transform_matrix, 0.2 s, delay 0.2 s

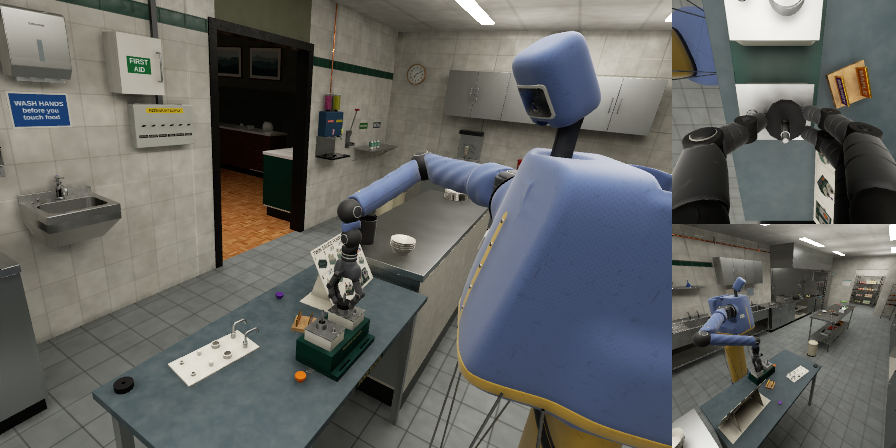R 562 -353 171, 0 1 -100, 96 -29 0, 44, tips 0 -33 176, 15 32 178, -15 34 178. Base. Camera 250 842 921, 28 -90 -34, -94 -32 8
matrix: 0.291 0.957 0.000 0.562 0.957 -0.291 0.008 -0.353 0.008 -0.002 -1.000 0.171; gripper: 0.044; thumb: 0.000 -0.033 0.176; index: 0.015 0.032 0.178; middle: -0.015 0.034 0.178
base: 0.000 0.000 0.000

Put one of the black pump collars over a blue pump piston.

matrix: 0.297 0.955 -0.001 0.562 0.955 -0.297 0.007 -0.353 0.006 -0.003 -1.000 0.171; gripper: 0.048; thumb: 0.000 -0.036 0.176; index: 0.015 0.035 0.178; middle: -0.015 0.036 0.178
